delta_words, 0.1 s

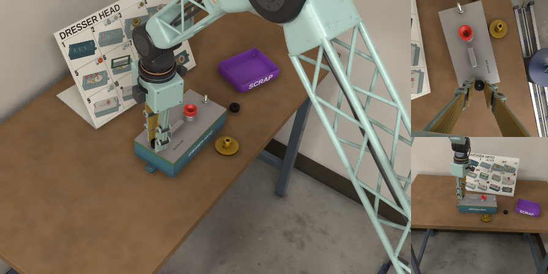R -49 1141 1011, 1 100 0, 54 0 -84, 28. Camera 1249, 5 74 67, 100 -7 0

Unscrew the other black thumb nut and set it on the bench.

R left 3 near 2 ccw 20 tipleft 1 close 11
